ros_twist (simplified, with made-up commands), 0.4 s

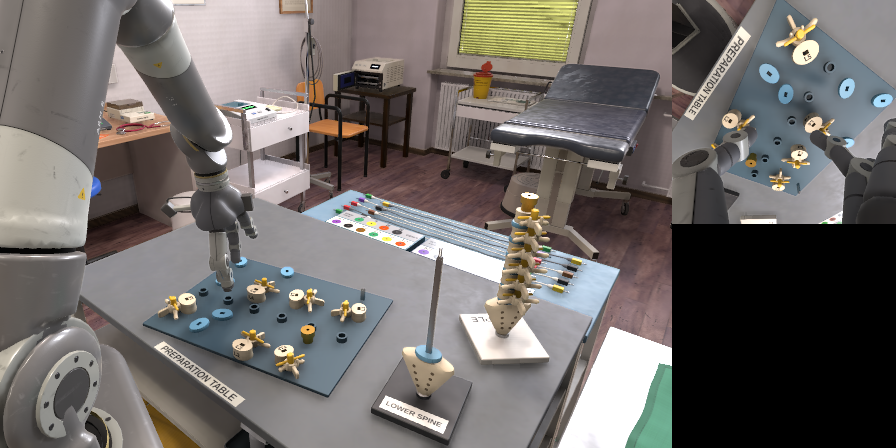R 415 382 914, 9 -2 -100, 55 83 3, 72, tips 0 -49 176, 30 125 157, 0 46 178, -30 119 162. Base. Camera 111 -409 1405, 52 74 -43, 82 -57 1

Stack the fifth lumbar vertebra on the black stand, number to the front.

twist: {linear: {x: -0.125, y: 0.159, z: -0.065}, angular: {x: 0.05, y: 0.14, z: 0.99}}
gripper: {position: 0.072}
thumb: {thumb_x: 0.000, thumb_y: 0.000, thumb_z: 0.000}
index: {index_x: 0.000, index_y: 0.000, index_z: 0.000}
middle: {middle_x: 0.000, middle_y: 0.000, middle_z: 0.000}
ring: {ring_x: 0.000, ring_y: 0.004, ring_z: -0.005}
cmd_vel: {linear: {x: 0.000, y: 0.000}, angular: {z: 0.000}}
